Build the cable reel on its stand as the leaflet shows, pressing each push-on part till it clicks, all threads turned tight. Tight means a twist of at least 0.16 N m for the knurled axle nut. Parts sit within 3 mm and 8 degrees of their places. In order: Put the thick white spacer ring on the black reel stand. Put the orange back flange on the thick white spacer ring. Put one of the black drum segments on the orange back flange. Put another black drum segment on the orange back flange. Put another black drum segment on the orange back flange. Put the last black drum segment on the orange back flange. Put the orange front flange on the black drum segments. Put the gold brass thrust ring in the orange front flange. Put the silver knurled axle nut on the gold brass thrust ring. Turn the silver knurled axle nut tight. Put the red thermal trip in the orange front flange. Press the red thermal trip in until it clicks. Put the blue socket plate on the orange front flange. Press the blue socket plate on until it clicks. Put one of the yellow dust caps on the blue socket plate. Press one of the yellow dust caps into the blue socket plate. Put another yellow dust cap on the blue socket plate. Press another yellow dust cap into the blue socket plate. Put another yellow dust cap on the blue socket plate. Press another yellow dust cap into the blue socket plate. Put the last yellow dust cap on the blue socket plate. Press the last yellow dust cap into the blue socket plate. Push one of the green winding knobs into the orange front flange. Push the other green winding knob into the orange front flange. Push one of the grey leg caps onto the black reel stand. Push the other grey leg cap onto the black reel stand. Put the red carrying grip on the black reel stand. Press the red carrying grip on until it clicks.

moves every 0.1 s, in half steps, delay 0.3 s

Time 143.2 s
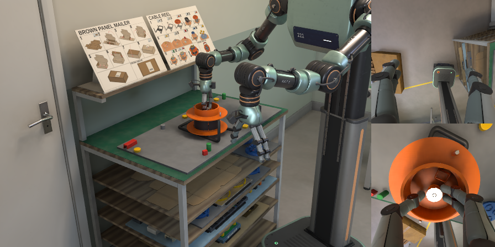C523 R519674710500600500525500597032t500476644i512522645m488527647e580615761 L544641536500600500447500585126t500575645i512426647m488426647e611597577

R499462420504406508500i500501501m500496499
R497480414504402508500t500510498i500493499m500489497
R499498414502402508500t500501500i500499500m500496499
R499514418500402508500t500512496i500489497m500489497
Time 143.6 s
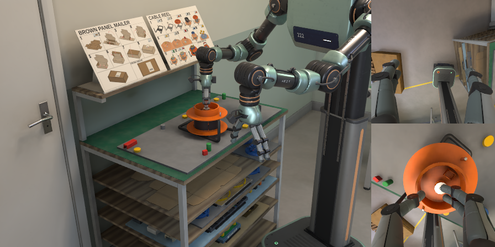C523 R518665703498600500497499600032t500476644i512522645m488527647e578618756 L544640537500600500447500585126t500575645i512426647m488426647e611597577

R499528420498400510500t500496502i500502501m500502501
R499540422496398510500
R499548422494396508500i500506502
R497550422494394506500
